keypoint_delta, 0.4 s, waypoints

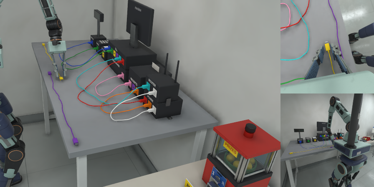R -408 662 1468, 20 90 -39, -90 0 -44, 28. Base. Camera 1547, 4 46 89, 100 -8 0

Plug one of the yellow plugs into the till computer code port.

R499511500501501500501501500 B500500500
